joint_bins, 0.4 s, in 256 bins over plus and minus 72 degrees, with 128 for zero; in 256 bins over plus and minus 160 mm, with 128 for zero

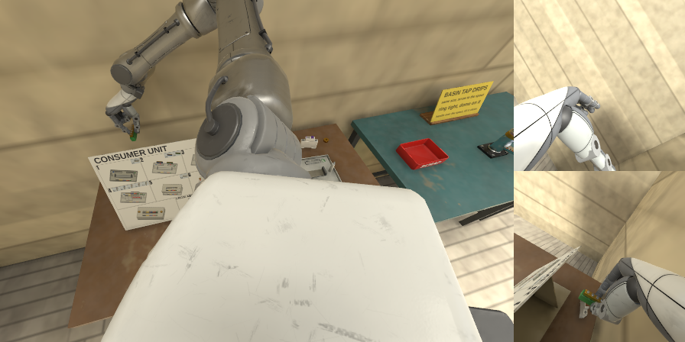R joints 56 97 -81 102 112 -25 -14, 561 -549 260, -3 9 -100, 94 33 0, 1, tips 17 38 134, 17 62 135, 7 49 68, -11 47 60. L joints -25 54 74 123 -95 52 -87, 378 538 671, 84 -53 7, -54 -84 7, 104, tips 9 10 133, 25 -112 135, 6 -113 135, -11 -113 131. Torso joints 934. Base. Head -83 55. Camera 60 -72 763, 7 -57 -82, -99 -12 0

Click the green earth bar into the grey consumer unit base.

135 139 130 149 109 125 171 0 128 128 127 128 128 128 128 128 128 128 128 128 128 128 128 128 128 128 128 255 128 128 128 128 128 128 128 128 128 128 128 128 128 128 128 128 128 128
